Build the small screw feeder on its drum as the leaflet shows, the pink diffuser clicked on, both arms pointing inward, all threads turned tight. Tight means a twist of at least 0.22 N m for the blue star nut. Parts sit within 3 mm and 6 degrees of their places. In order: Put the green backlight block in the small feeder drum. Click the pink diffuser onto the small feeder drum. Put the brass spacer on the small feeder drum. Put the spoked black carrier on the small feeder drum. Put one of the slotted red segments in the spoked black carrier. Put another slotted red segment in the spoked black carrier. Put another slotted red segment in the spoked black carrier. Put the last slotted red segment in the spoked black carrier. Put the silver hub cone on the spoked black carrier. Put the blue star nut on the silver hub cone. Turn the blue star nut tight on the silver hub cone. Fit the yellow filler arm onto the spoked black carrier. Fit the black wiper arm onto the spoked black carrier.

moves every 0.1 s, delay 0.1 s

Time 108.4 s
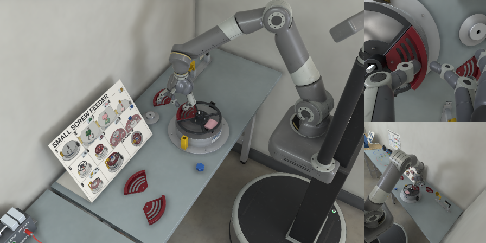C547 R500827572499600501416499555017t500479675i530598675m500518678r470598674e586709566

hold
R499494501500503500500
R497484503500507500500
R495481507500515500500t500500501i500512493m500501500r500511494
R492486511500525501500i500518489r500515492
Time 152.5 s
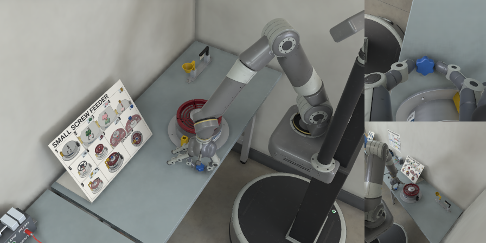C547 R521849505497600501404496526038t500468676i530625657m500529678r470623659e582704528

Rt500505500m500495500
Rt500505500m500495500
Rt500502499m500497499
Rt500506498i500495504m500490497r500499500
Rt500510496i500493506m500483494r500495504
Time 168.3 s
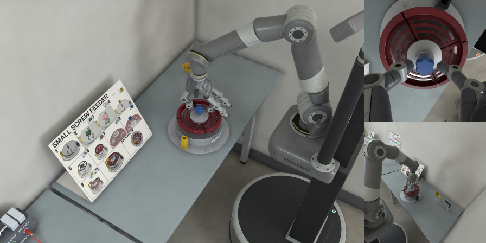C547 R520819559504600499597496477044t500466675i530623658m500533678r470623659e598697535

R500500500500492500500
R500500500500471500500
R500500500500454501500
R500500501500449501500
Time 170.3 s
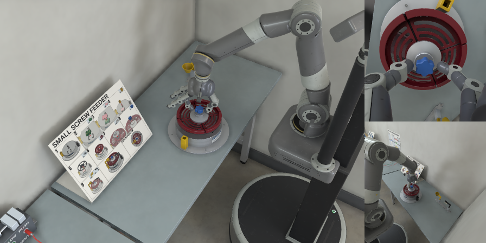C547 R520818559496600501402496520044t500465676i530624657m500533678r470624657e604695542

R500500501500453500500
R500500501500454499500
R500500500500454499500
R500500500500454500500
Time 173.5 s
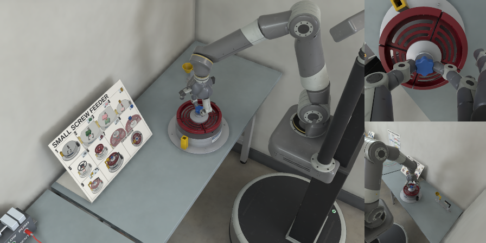C547 R520819560499600503458496591028t500472676i530596676m500523678r470595676e602696539

R500500499500549500500
R500500499500549500500
R500500499500549500500
R500500499500550500500
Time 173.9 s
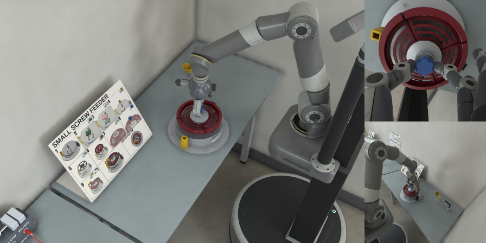C547 R520819560501600503532496595028t500472676i530595677m500523678r470594677e600696538

R500500499500551500500
R500500499500551500500
R500500499500551500500
R500500499500551500500
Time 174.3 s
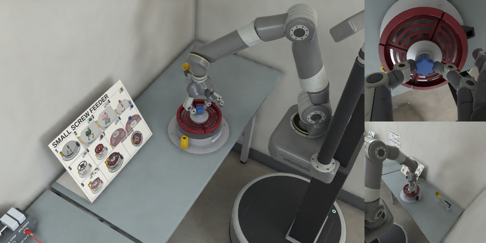C547 R521819559503600502585496552028t500472676i530594677m500524678r470594677e599697536

R500500499500548500500
R500500499500531500500
hold
R500499499500501500500
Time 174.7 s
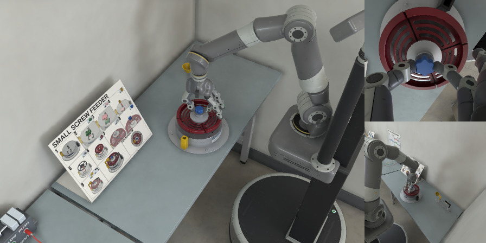C547 R521819559504600499598496478028t500472676i530594677m500523678r470594677e598697535

hold
Rt500510497m500484494
Rt500504499m500494498
Rt500499500m500501500
Rt500498500m500502500
Rt500497500m500503500
Rt500496500m500504500
Rt500494500i500514493m500507500r500514493
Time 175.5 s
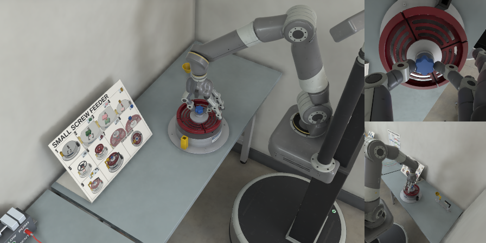C547 R521819559504600499597496477033t500470676i530594677m500526678r470594677e598697535

Rt500497500i500522487r500519489
Ri500521487r500522486
Ri500516488m500501500r500515489
Ri500510492r500512491
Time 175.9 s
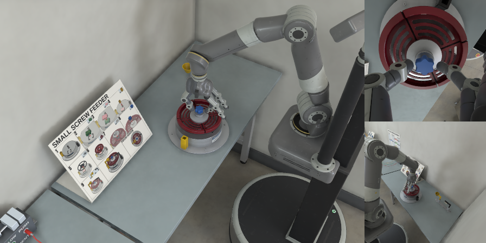C547 R521819559504600499597496478044t500465676i530613666m500532678r470611667e598697535

Ri500507494r500508494
hold
hold
R500500500500498500500
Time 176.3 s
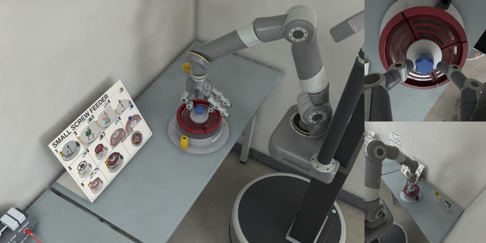C547 R521819559504600499597496478044t500465676i530623658m500533678r470624658e598697535

R500500500500480500500i500501499
R500500500500459500500r500501499
R500500500500449500500
R500500501500448500500
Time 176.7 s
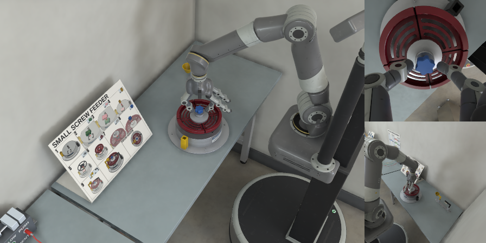C547 R520819559504600500600496500044t500465676i530624657m500533678r470624658e598697536

R500500501500450500500
R500500500500451500500
R501500500500451500500
R501500500500451500500
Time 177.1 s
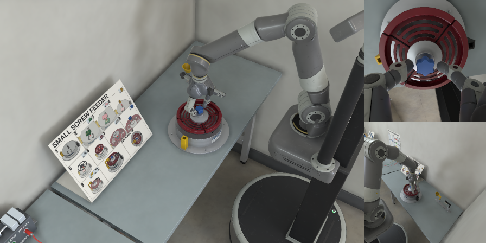C547 R520819559502600503562496578044t500465676i530625657m500533678r470623658e599696537

R500500500500452500500
R500500500500453500500
R500500500500453500500
R500499500500453500500
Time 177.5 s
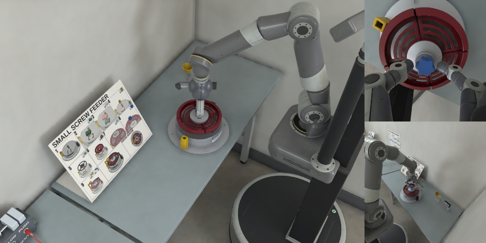C547 R520819559500600504491496600044t500465676i530625657m500533678r470623658e601696538

R500499500500453500500
R500500500500453499500
R500501500500454499500
R500500500499455500500
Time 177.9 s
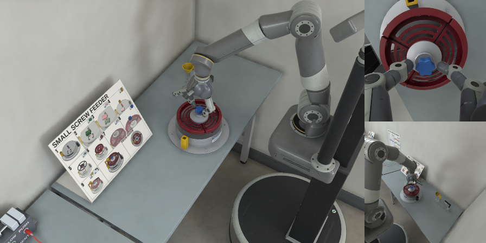C547 R520819559497600503433496574044t500465676i530625657m500533678r470623658e603695540

R501500500499455500500
R500500501500455500500
R500500501500455500500
R500500500500455500500
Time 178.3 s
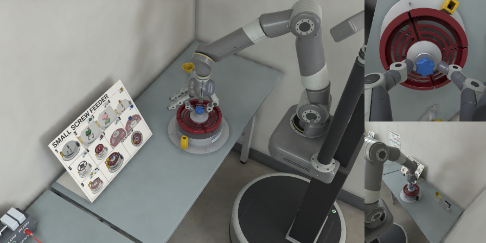C547 R520819559496600500400496503044t500465676i530625657m500533678r470623658e603695542

R500500500500455500500
R500500500500455500500
R500500500500455500500
R500500500500454500500
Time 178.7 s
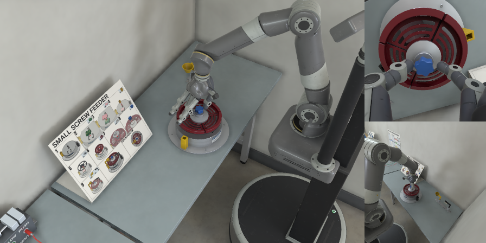C547 R520819559497600498423496437044t500465676i530625657m500533678r470623658e603696544

R500500500500453500500
R500500500500453500500t500503500m500497500
R500500501500453500500t500505500m500495500
R500500500500452500500t500505500m500495500
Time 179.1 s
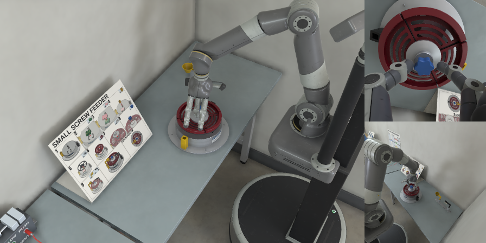C547 R520819559499600496485496401043t500466676i530625657m500532678r470623658e603696547

R500500500500466500500t500505500m500495500
R500499500501487500500t500505500m500495500
Rt500499500m500495500
Rt500499500m500495500
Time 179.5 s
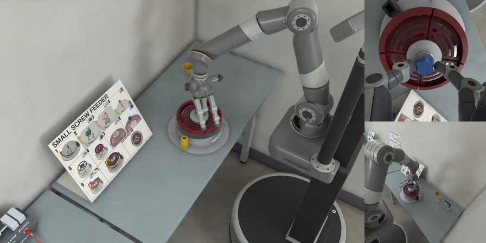C547 R520819559501600497534497406032t500470676i530625657m500526678r470623658e602697549

R500500500500501500500t500503499m500497499
R500500500500515500500t500510498i500496504m500491497r500499501
R500500500500535500500t500514496i500493506m500485494r500495504
R500500500500546500500t500515495i500493506m500482493r500491507
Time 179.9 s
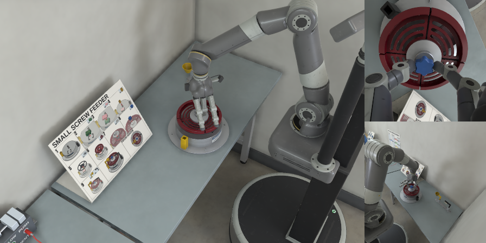C547 R520819559501600497525497403030t500470676i530624657m500524678r470623659e602697548

R500500500500548500500i500492506m500481493r500491507
R500500500500548500500i500492506r500492506
R500500499500547501500i500492506r500492505
R500500499500547501500i500492505r500492505
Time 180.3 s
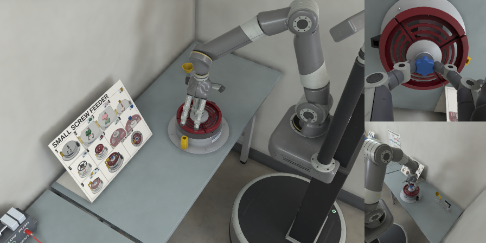C547 R520819559499600497453497412028t500472676i530615665m500523678r470613666e603696546

R500499500499547500500i500492505r500492505
R500500500499546500500i500492505r500492505
R500500499500545500500i500492504r500493504
R500499499500545500500
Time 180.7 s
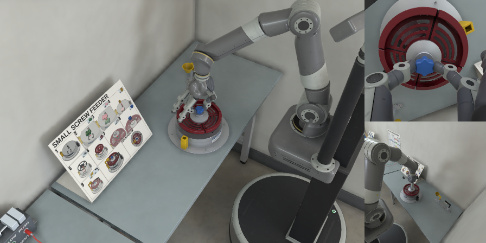C547 R520819559497600499406496465028t500472676i530605671m500523678r470604672e603696543

R500500499500546500500
R500500499500545500500i500495502r500498501
R500500499500545500500
R500500499500546500500
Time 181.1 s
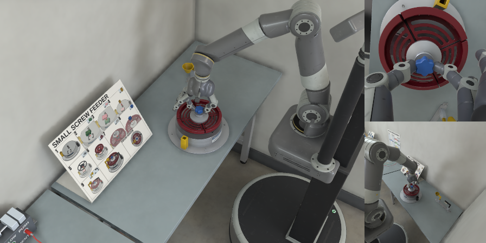C547 R520819559497600501406496535028t500472676i530598674m500523678r470599675e603695541

R500500499500546500500
R500500499500546500500
R500500499500547500500
R500500499500547500500
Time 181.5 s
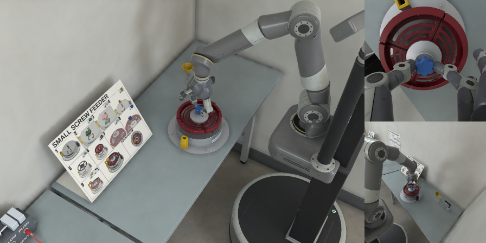C547 R520819559498600503453496588028t500472676i530595676m500524678r470598675e602696539

R500500499500547500500
R500500499500548500500
R500500499500549500500
R500500499500550500500
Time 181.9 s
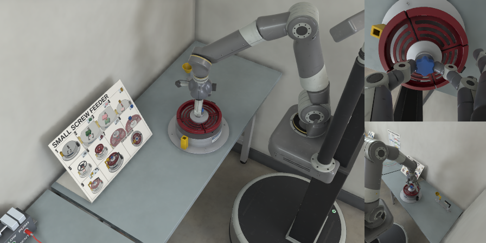C547 R520819559501600504525496597028t500473675i530595676m500524678r470598675e600696538

R500500500500550500500
R500500500500549500500
R500500499500549500500
R500500499500550501500
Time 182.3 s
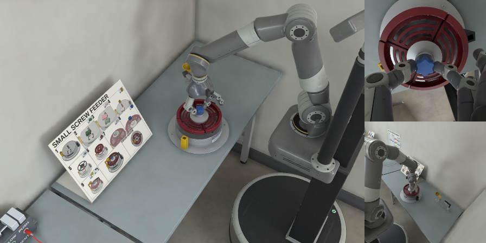C547 R520819559503600502586496551028t500473675i530595676m500524678r470598675e598697536

R500500499500551501500
R500500499500545500500
R500500500500526500500
hold
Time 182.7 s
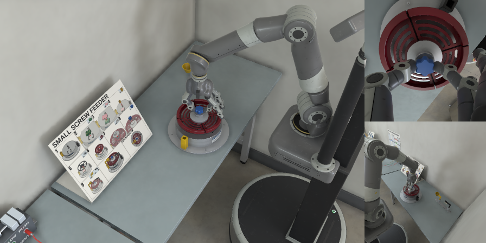C547 R520819559503600500598497478028t500473675i530595676m500524678r470598675e598697535

hold
Rt500511497m500482494r500499500
Rt500505499m500492498
Rt500499500m500501500r500501500
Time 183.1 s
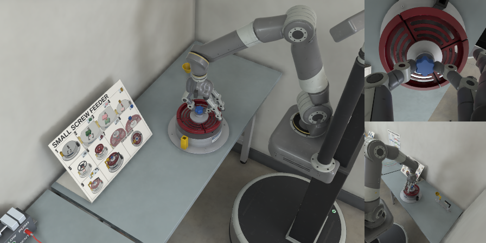C547 R520819559503600499596497472028t500473675i530595676m500524678r470598675e598697535

Rt500498500m500502500r500501500
Rt500497500m500503500
Rt500496500m500503500
Rt500494500i500511494m500506500r500510494
R500499500t500496500i500517491r500515491
Rt500498500i500517490r500515490
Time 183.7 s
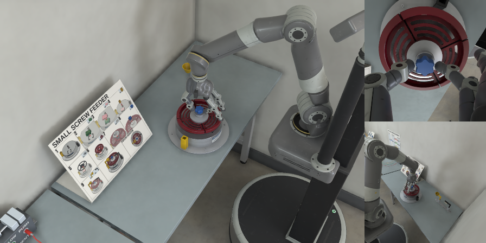C547 R520819559503600499596497472040t500466676i530600673m500530678r470603673e598697535

Ri500515490r500514490
Ri500513490r500512491
Ri500510492r500509492
Ri500507495r500505495
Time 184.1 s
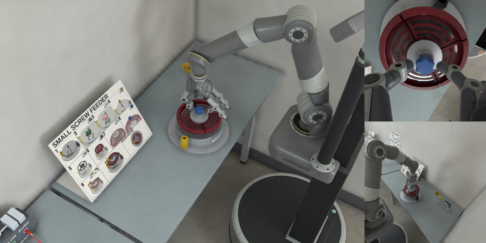C547 R520819559503600499596497472043t500465676i530619661m500532678r470621660e598697535

Rr500503497
hold
R500500500500484500500
R500500500500462500500
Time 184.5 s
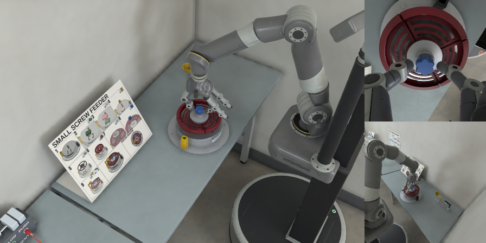C547 R520819559503600499596497472044t500465676i530625657m500532678r470621661e598697535

R500500500500451500500r500505496
R501500500500449500500
R500500500500449500500r500503497
R500500501500449500500
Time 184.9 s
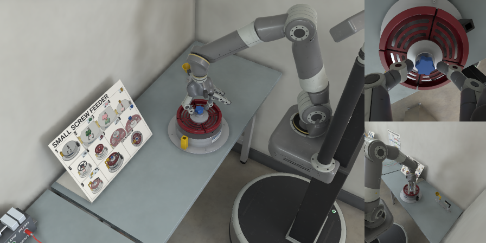C547 R520819559503600502588497548044t500465676i530624657m500532678r470625657e599696536

R500500500500450499500
R500500500500451499500
R500500500500451500500
R501500500500451500500
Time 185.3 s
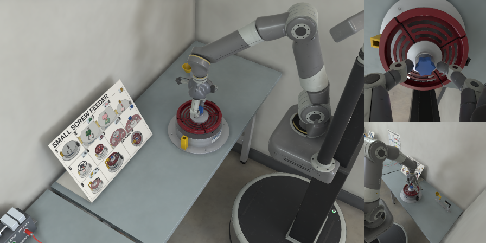C547 R520819559501600504528496596044t500465676i530624657m500532678r470625656e600696538

R500500500500452500500
R500500500500453500500
R500500500500453500500
R500499500500453500500
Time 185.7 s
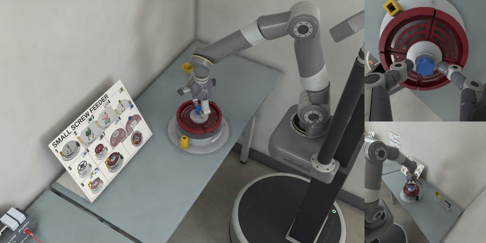C547 R520819559498600504454496589044t500465676i530624657m500532678r470625656e602696539

R500500500499454500500
R500500500499454500500
R500500500500454500500
R500500500501453500500
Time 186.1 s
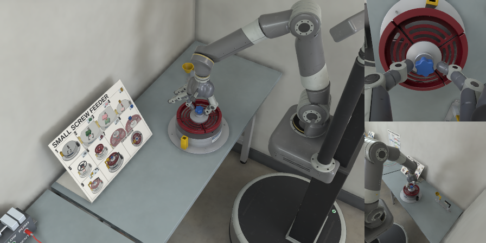C547 R520819559496600501407496536044t500465676i530624657m500532678r470625656e603695541

R500500500500453500500
R501500500500454499500t500503500m500497500
R501500501500454500500t500505500m500495500
R500500500500454500500t500505500m500495500
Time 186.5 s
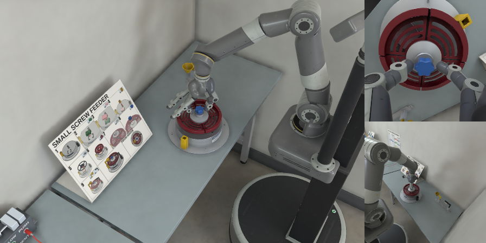C547 R520819559497600499407497464041t500466676i530624657m500531678r470625656e603696543

R500500500500464500500t500505500m500495500
R500500500500484500500t500505500m500495500
R500500500500497500500t500500499m500495500
Rt500499500m500499500
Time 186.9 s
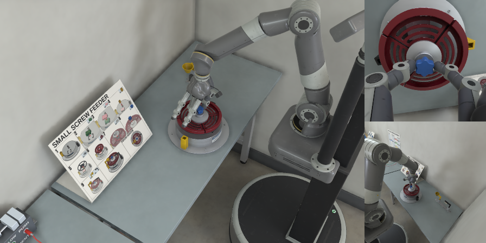C547 R520819559497600498430496429031t500471676i530624657m500525678r470625656e603696544

Rt500505499i500499501m500493498r500498502
R500500500500511500500t500511497i500495504m500487495r500493506
R500500501500531500500t500515495i500493506m500482493r500493506
R500499500500543500500t500514496i500493506r500492506
R500499500500546500500i500492506m500482494r500492506
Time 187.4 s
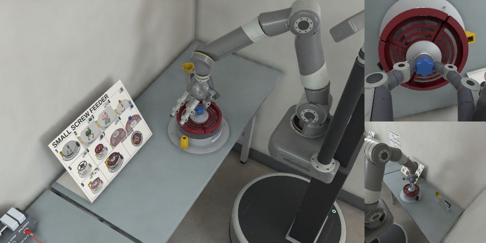C547 R520819559497600498416496446029t500472676i530620661m500524678r470620661e603696544

R500499500500547500500i500492506r500492506
R500499500500547500500i500492506r500492505
R500499500500546500500i500492505r500492505
R500499500500546500500r500492505
